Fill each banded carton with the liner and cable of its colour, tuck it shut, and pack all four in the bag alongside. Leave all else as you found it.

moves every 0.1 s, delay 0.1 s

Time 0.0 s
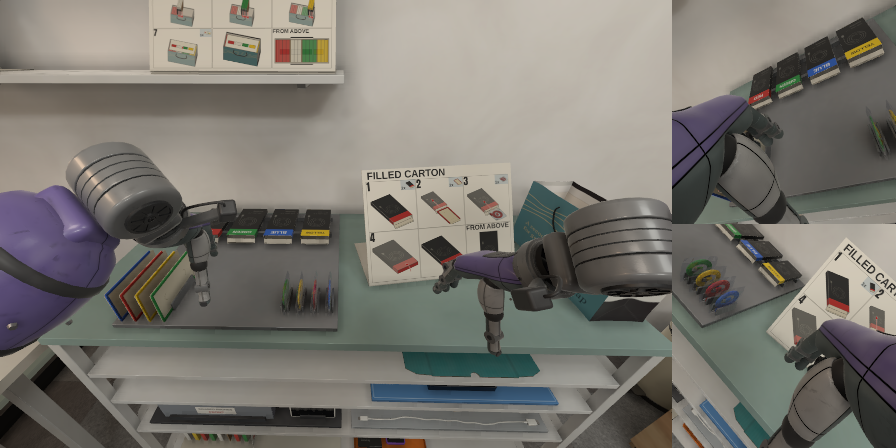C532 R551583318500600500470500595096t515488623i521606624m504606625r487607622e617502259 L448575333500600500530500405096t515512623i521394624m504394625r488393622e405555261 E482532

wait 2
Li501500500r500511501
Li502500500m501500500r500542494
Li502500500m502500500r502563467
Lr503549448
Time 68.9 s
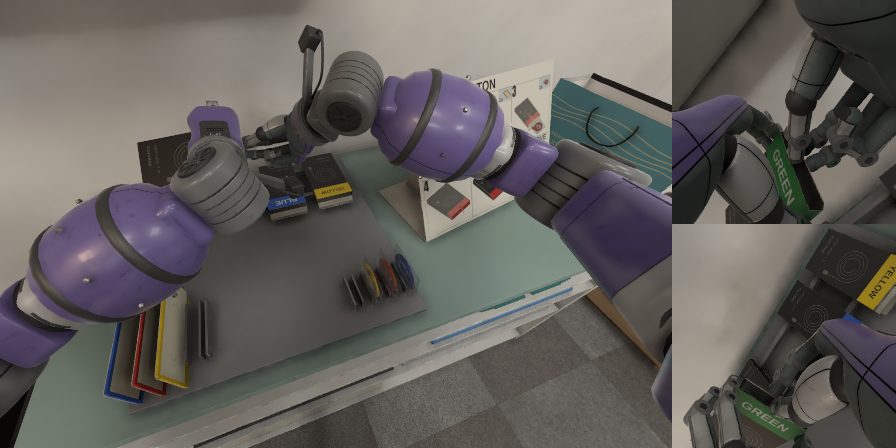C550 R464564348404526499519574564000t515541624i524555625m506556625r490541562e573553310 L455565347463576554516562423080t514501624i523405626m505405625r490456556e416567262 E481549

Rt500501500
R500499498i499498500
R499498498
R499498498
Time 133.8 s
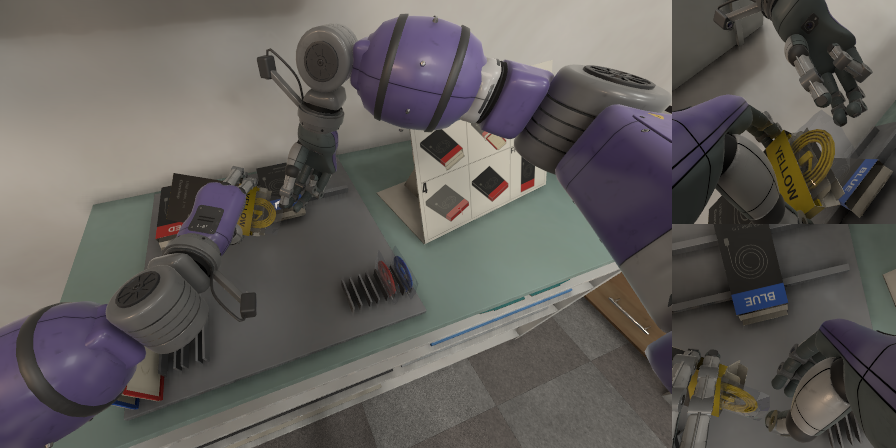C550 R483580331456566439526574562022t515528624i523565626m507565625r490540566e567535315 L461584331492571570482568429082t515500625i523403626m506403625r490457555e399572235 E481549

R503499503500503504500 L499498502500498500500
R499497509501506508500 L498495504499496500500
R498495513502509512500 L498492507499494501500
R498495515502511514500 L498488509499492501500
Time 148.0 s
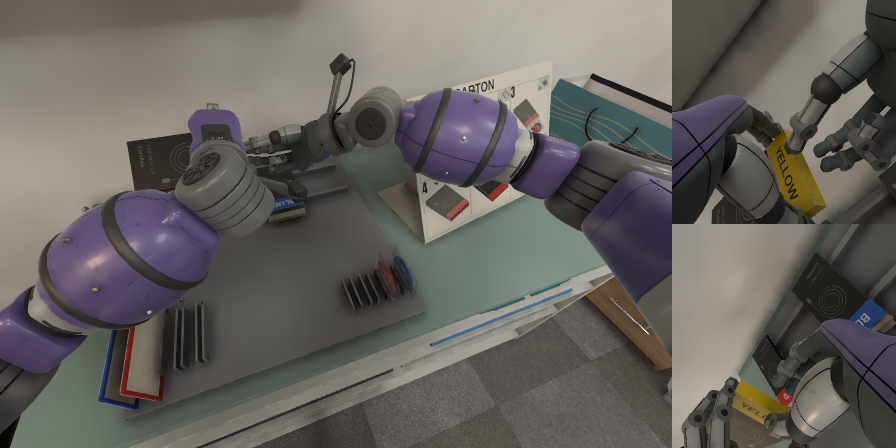C550 R465566348402503480490579560026t515526624i524567625m506568625r490540566e580552307 L455566345461575553517562423081t516499625i524403626m506404625r490457555e418569262 E481549

R485500497
R486500497 Lt500470499
R490500498e494498503
R495500499
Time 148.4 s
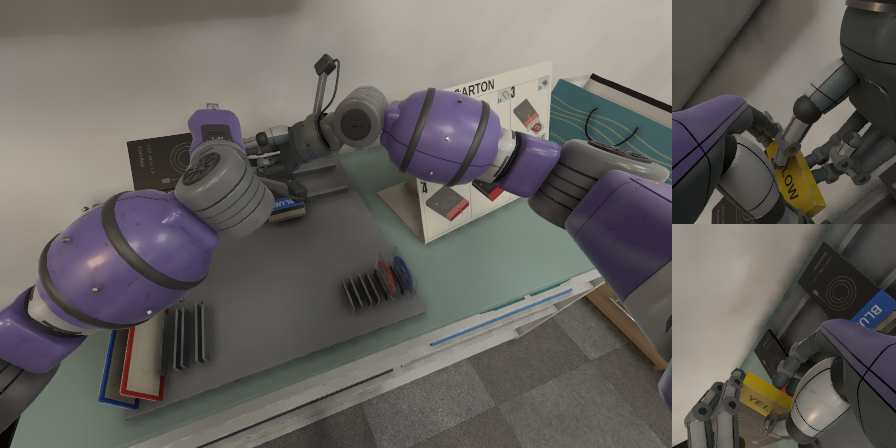C550 R460566347402504479490579560026t515526624i524567625m506568625r490540566e576552309 L455566345461576553517562423081t516499625i524403626m506404625r490457555e418569262 E481549

hold
hold
Rt500503500i500497500m500498500
Rt500505500i500495500m500495500
Rt500505500i500495500
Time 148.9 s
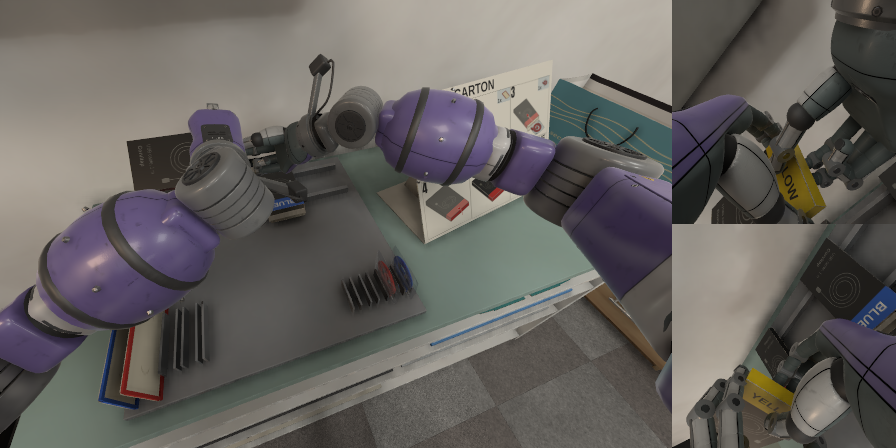C550 R458566347402504479490579560025t515527624i524567625m506567625r490540566e575552309 L455566345461575553517562423081t515499625i524403626m506404625r490457555e418569262 E481549

Rt500505500i500495500m500495500
Rt500504500i500495500m500495500
Rt500504500i500495500m500495500
Rt500500499m500495500
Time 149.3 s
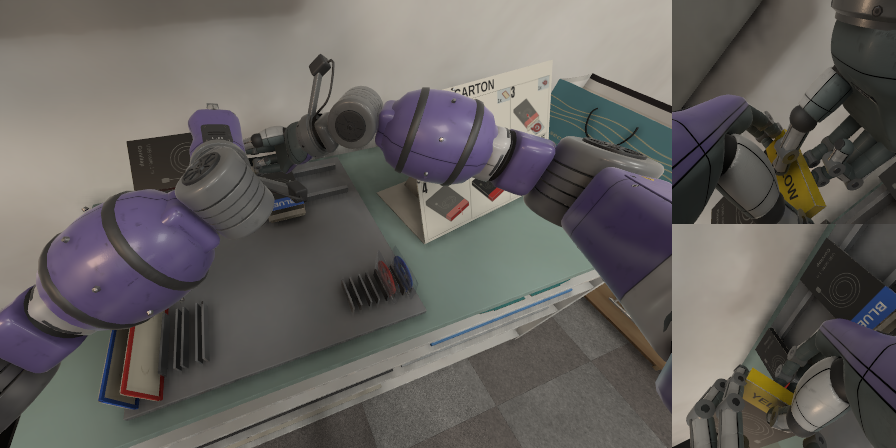C550 R458566347402504479490579560013t515533625i524560626m506561625r490540566e575552309 L455566345461576553517562423081t515499625i524403626m506404625r490457555e418569262 E481549

Rt500505498i499497499m500498499
R500500500t501514495i498494497m500495497r500500498
Rt502522492i498491496m499492495r500500497
Rt502522492i498490496r500500497
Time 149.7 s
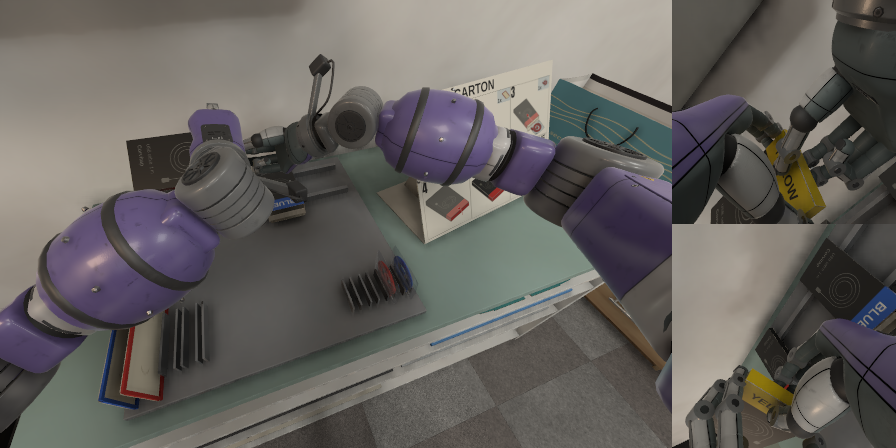C550 R458566347402504479490579560010t515533624i524558625m506559625r490540565e575552309 L455566345461575553517562423081t515499625i524403626m506404625r490457555e418569262 E481549

Rr500500497
Rt503520493m500491496r500500497
Rr500500497
Rr500500497 Li499513502m500516499
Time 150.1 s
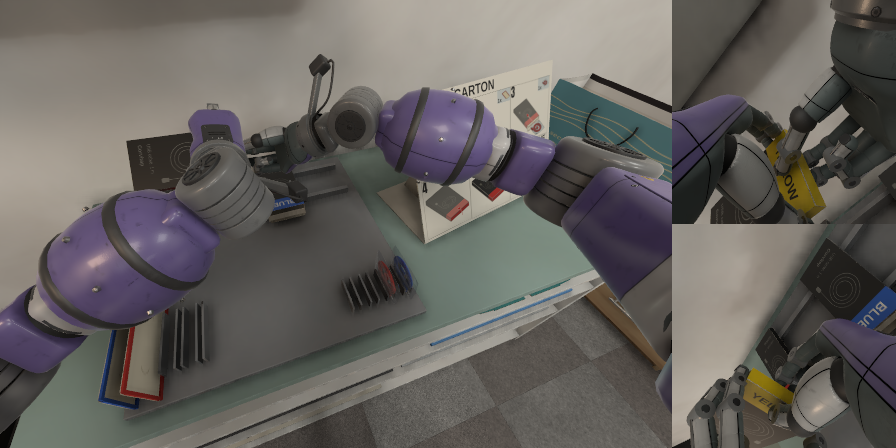C550 R458566347402504479490579560009t515535624i523558625m506559625r490540561e575552309 L455566345461576553517562423081t515499625i524403626m506404625r490457555e418569262 E481549

hold
Rt502520493r500501498
hold
hold
Rr500501499
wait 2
Rr500501499
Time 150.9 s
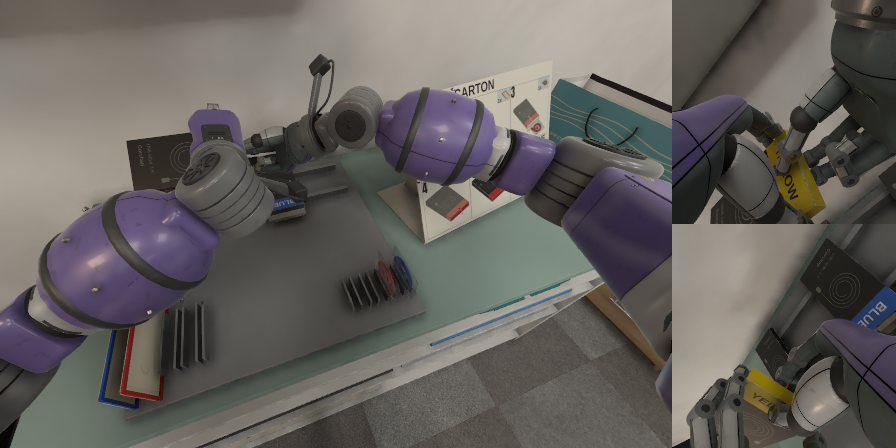C550 R458566347402504479490579560009t515535624i523558625m507559625r490542557e575552309 L455566345461576553517562423081t515499625i524403626m507404625r490457555e418569262 E481549

hold
hold
hold
hold
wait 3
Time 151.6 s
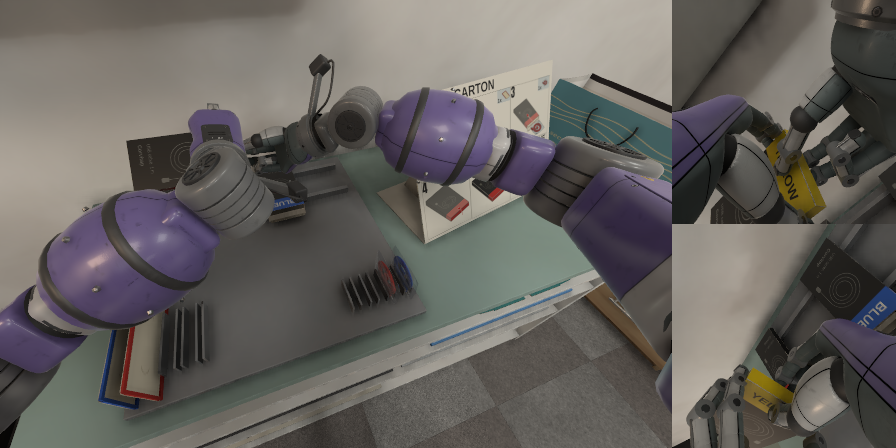C550 R458566347402504479490579560009t515535624i523558625m507559625r490543556e575552309 L455566345461576553517562423081t515499625i524403626m507404625r490457555e418569262 E481549

hold
Lt501478500i499510501m500512499
Lt500492501i500503501m500504500
Lt500501500i500499500m500499500
Li500499500m500499500
